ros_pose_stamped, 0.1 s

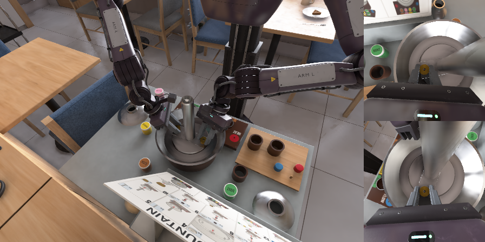R 469 -48 871, -21 45 -87, 91 42 1, 25. L 468 67 871, 48 -13 -86, -26 -97 0, 24. Base. Camera 802 230 1455, -49 -37 -79, -52 85 -8
right_pose: {position: {x: 0.4695, y: -0.0483, z: 0.8711}, orientation: {x: -0.518, y: -0.815, z: -0.141, w: 0.217}}
right_gripper: {position: 0.0253}
left_pose: {position: {x: 0.4681, y: 0.0673, z: 0.8710}, orientation: {x: 0.957, y: -0.125, z: 0.258, w: 0.036}}
left_gripper: {position: 0.0240}
base: {forward: 0.0000, left: 0.0000, turn_left: 0.000}

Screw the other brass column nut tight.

right_pose: {position: {x: 0.4675, y: -0.0473, z: 0.8724}, orientation: {x: -0.636, y: -0.727, z: -0.173, w: 0.193}}
right_gripper: {position: 0.0143}
left_pose: {position: {x: 0.4683, y: 0.0671, z: 0.8704}, orientation: {x: 0.926, y: -0.274, z: 0.248, w: 0.074}}
left_gripper: {position: 0.0141}
